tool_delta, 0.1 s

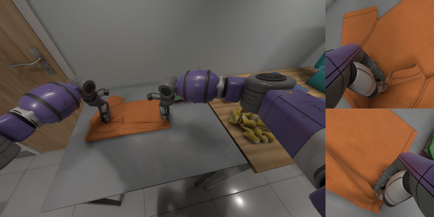R 9 475 357, 9 88 -46, -17 47 86, 0, tips 12 47 121, 21 54 125, 4 57 125, -13 52 122. L -305 475 363, 9 88 -46, 18 -47 -87, 0, tips 17 -42 123, 22 -56 127, 4 -50 124, -13 -50 122. Base. Head -11 47. Camera 1283, 0 73 68, 100 0 0

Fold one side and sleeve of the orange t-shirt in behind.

R500502498500500500509t504485504i500507500m500504500r500508500 L500498498500500500506t498508501i499497499m500491502r500492500 E501500
